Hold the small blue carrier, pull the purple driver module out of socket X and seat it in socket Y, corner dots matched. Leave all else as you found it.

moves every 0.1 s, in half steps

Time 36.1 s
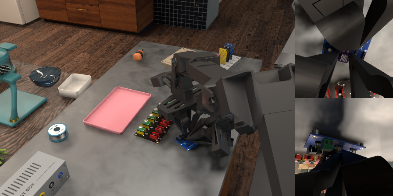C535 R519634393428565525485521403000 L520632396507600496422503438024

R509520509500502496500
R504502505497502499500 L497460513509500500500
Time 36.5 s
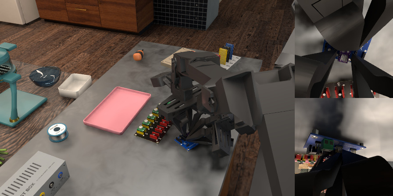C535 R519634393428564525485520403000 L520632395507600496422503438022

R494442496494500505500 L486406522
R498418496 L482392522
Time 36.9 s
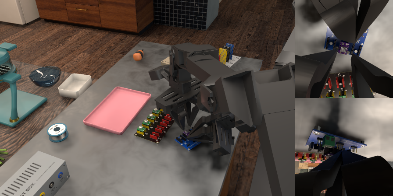C535 R520632393428565525485521403000 L518626396507600497422503438022

R546374504 L460374495513500503500
R571376512491500509532 L454374483511500504529
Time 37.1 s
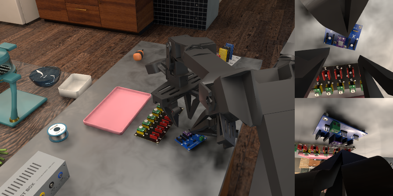C535 R523627394428565525485521403000 L516621396507600497421503438044

R587380522 L448382472
R595388529493500508540 L448390467
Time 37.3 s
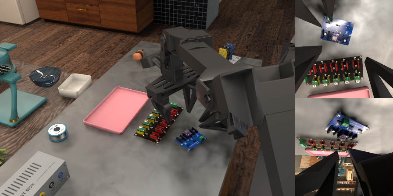C535 R529622396428565525484521403030 L513616394507600497421503438066

R582402527493498508536 L453406467
R562418523 L462422472
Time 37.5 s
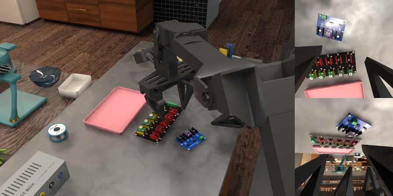C535 R536617398428565525485520403066 L509611391507600497421504438066

R538434515 L475436481508500503500
R519446506495500507500
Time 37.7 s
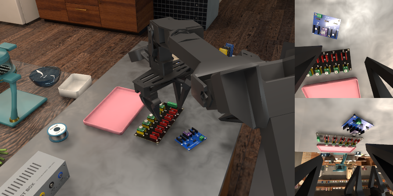C535 R540614400428564525485520403066 L507610389507600497422504438066

hold
hold
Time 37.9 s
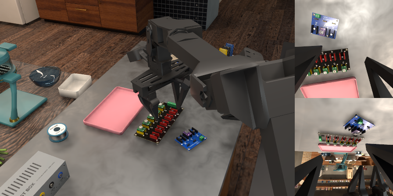C535 R541614400428564525485520403066 L506609388507600497421503438066

hold
L496452502
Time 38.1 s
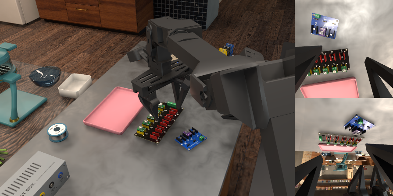C535 R541614400428564525485521403066 L506609388507600497421503438066

hold
hold
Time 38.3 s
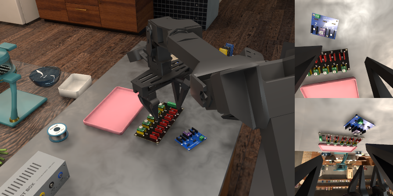C535 R541614400428564525485521403066 L506609388507600497421503438066

hold
hold
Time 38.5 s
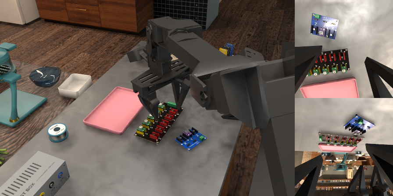C535 R541614400428564525485521403066 L506609388507600497421503438066

hold
hold
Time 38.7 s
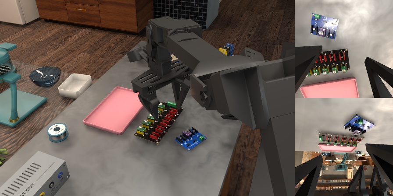C535 R541614400428564525485521403066 L506609388507600497421503438066

done
